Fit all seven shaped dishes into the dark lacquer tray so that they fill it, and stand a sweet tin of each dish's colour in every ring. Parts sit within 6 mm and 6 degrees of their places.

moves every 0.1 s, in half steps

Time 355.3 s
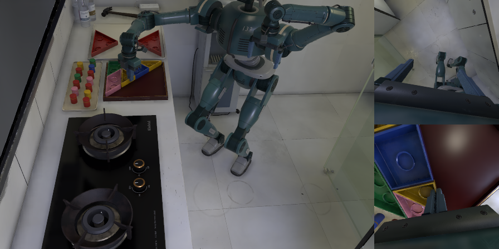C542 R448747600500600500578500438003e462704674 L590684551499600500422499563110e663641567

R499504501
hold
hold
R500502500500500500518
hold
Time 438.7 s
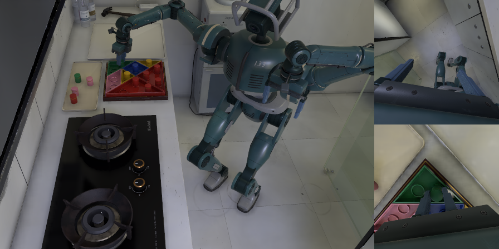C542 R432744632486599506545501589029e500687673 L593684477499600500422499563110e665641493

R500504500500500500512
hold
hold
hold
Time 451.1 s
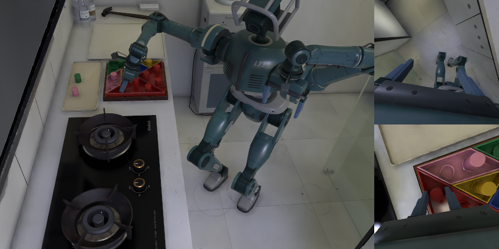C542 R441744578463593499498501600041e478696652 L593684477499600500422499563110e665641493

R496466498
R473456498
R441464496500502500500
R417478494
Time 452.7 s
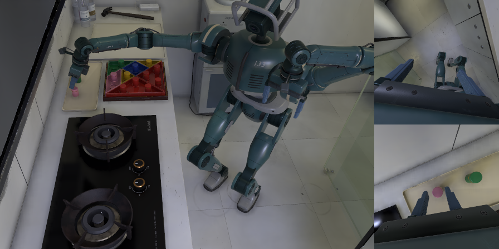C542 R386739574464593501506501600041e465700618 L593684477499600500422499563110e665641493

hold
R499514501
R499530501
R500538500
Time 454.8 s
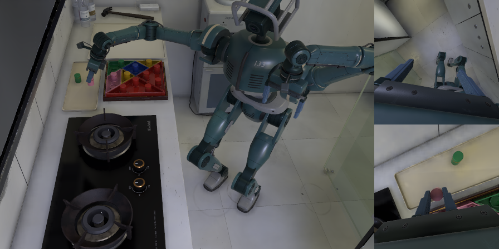C542 R406734581463593502506501600029e470699639 L593684477499600500422499563110e665641493

R597504529
R591504529
R574508523
R551512515
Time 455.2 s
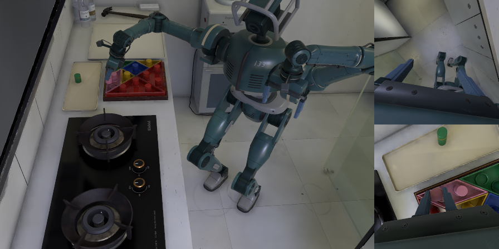C542 R423735586463593502506501600029e478695653 L593684477499600500422499563110e665641493

R527510508
R511504503
hold
hold
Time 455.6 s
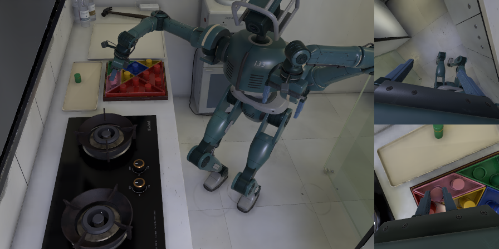C542 R428736588463593502506501600029e480694655 L593684477499600500422499563110e665641493

R497512500
R497524500
R500528500
R501522501
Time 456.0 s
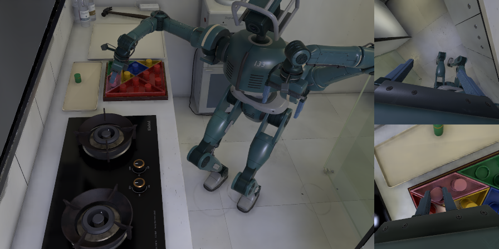C542 R428740588464593502506500600029e480694655 L593684477499600500422499563110e665641493

R500518500
R500516500
hold
R500502500
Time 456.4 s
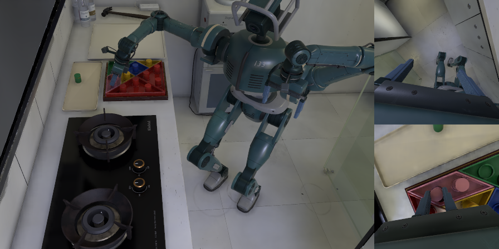C542 R428743588464593502506501600029e480694655 L593684477499600500422499563110e665641493

hold
hold
R500502500500500500512
hold
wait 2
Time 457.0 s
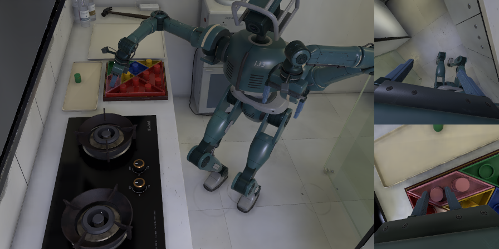C542 R428744588464593502506500600041e480694655 L593684477499600500422499563110e665641493

R497488500
R493466501
R472456508500502500500
R440464518500504497500
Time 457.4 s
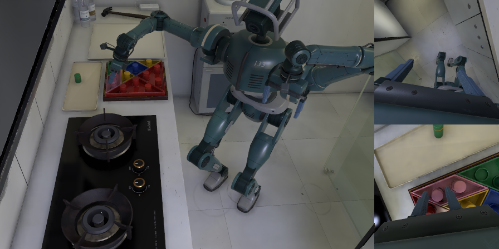C542 R427739588463593502506501600041e479694654 L593684477499600500422499563110e665641493

R414480526499508496500
R406492529499510496500
R403498529500512497500
R403500529502512496500
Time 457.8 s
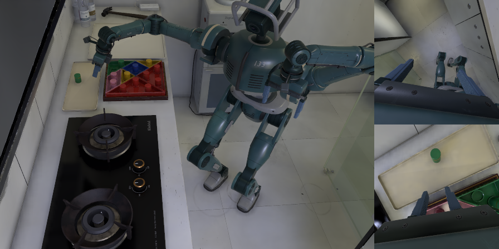C542 R406735594467594503513501599041e474697647 L593684477499600500422499563110e665641493

R402502527500512497500
R405504527500512497500e465502426
R419512525500510497500
R444520517500506500500
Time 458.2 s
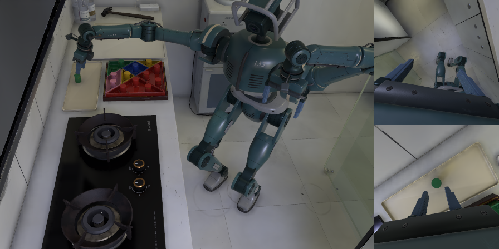C542 R387736600472596505521501598041e468698631 L593684477499600500422499563110e665641493

R470520509
R487510504
hold
hold
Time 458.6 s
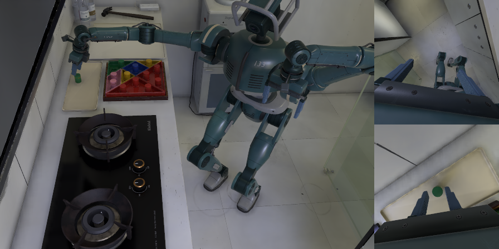C542 R383739601471596506522501597041e467699628 L593684477499600500422499563110e665641493

R499514501
R499528501
R499538501
R500534500
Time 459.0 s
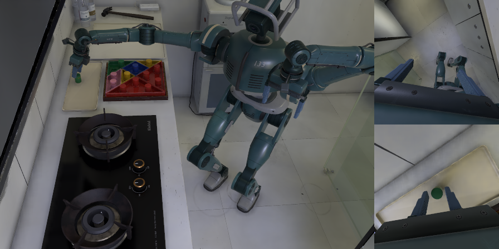C542 R383743601471596506522501597041e467700628 L593684477499600500422499563110e665641493

R500522500
hold
hold
R501500499500500500485
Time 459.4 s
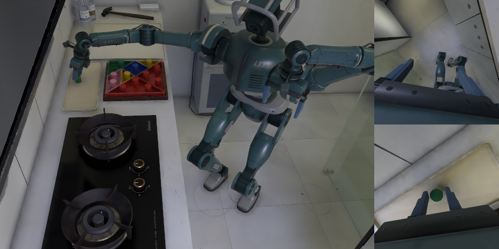C542 R383747601471595506523501597041e467701629 L593684477499600500422499563110e665641493

hold
hold
hold
R500496500
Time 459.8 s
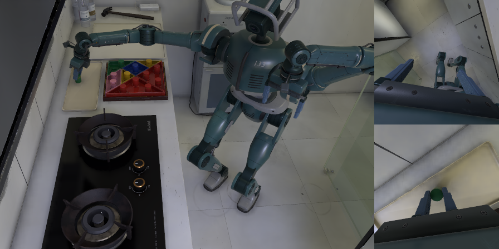C542 R383747601471595506523501597029e467701629 L593684477499600500422499563110e665641493

R500478500
R500456500
R508434503
R521424510
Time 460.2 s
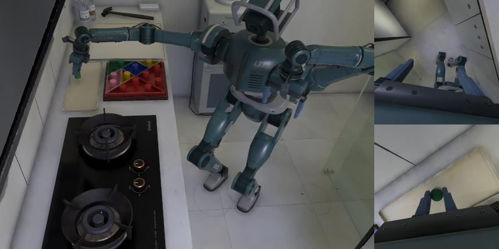C542 R384738601471595506522501597029e467699629 L593684477499600500422499563110e665641493

R546444525
R573470539
R587490545
R591498546
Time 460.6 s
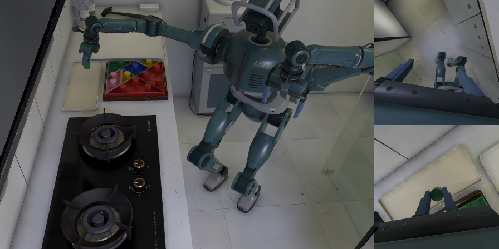C542 R394730607470595506522501597029e474696646 L593684477499600500422499563110e665641493

R591502546
R591504546
R587510542
R580518540
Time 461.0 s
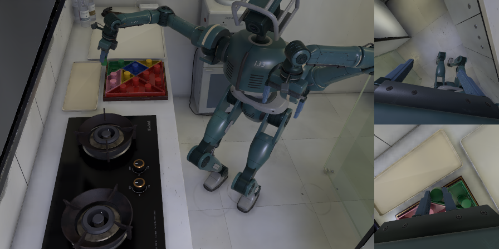C542 R416731618470595506522501597029e488690664 L593684477499600500422499563110e665641493

R554530528
R529536513499502496500
R510524504
R501508501500500500500
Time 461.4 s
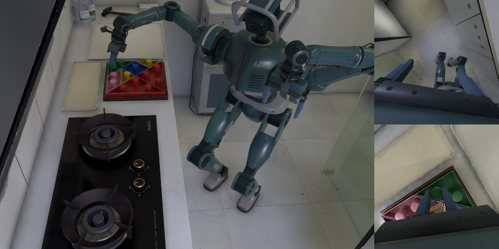C542 R423736622472596506523501597029e494688669 L593684477499600500422499563110e665641493

hold
R500500500
R500502500
R500512500
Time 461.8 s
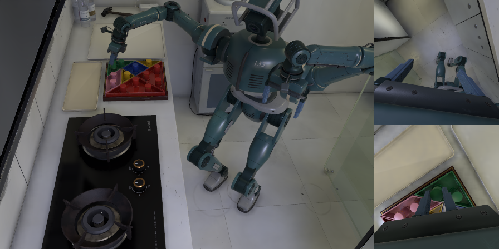C542 R423737622471596506523501597029e495688669 L593684477499600500422499563110e665641493

R499524499e496510498
R499526499e496510498
R500522500
R501520501
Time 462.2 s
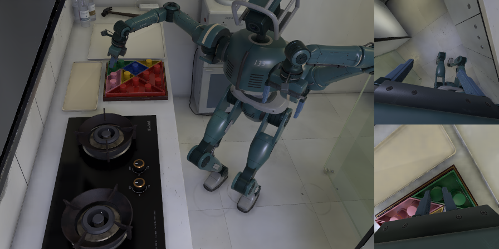C542 R423741622471596506523501597029e494689669 L593684477499600500422499563110e665640493

R500516500
hold
R500502500
hold
hold
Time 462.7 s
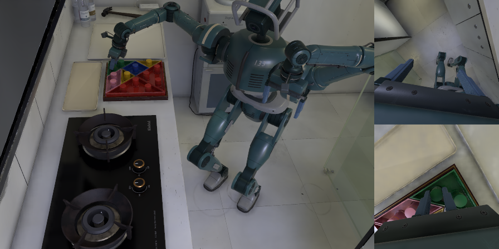C542 R423743622471595506523501597029e494689669 L593684477499600500422499563110e665640493

R500504500500500500512
hold
hold
hold
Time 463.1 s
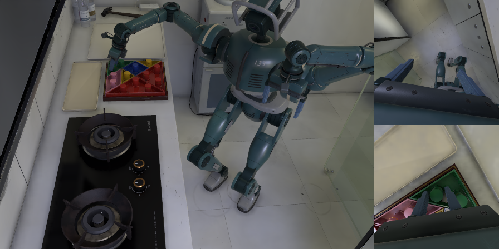C542 R423744622471595506523501597041e494689669 L593684477499600500422499563110e665640493

R500484500
R500458500
R497434511
R495416530
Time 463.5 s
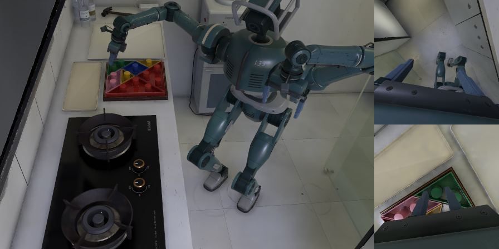C542 R423734623471595506523501597041e495688670 L593684477499600500422499563110e665640493

R493408551
R493412565
R494430564
R494448552e507502504
